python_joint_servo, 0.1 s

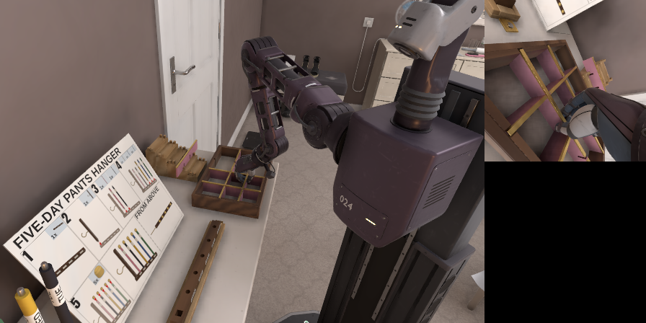R joints 4 109 -102 133 -25 -63 140, 66 -474 802, -28 -22 -94, 76 -64 -7, 0, tips 14 33 105, 19 46 104, 4 45 102, -8 33 56, -18 33 50. Torso joints 645. Base. Camera 585 283 1467, -46 -70 -54, -85 52 6
arm.servo_j([0.065, 1.901, -1.773, 2.325, -0.434, -1.094, 2.446])
arm.gripper.move(0.000)
arm.move_thumb(0.014, 0.033, 0.105)
arm.move_index(0.019, 0.046, 0.104)
arm.move_middle(0.004, 0.045, 0.102)
arm.move_ring(-0.008, 0.033, 0.056)
arm.move_little(-0.018, 0.033, 0.050)
torso.move(0.645)
base.move(0.000, 0.000, 0.000)

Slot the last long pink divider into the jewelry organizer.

arm.servo_j([0.065, 1.902, -1.772, 2.326, -0.433, -1.094, 2.445])
arm.move_thumb(0.014, 0.039, 0.103)
arm.move_index(0.018, 0.043, 0.103)
arm.move_middle(0.004, 0.043, 0.101)
arm.move_little(-0.018, 0.033, 0.049)
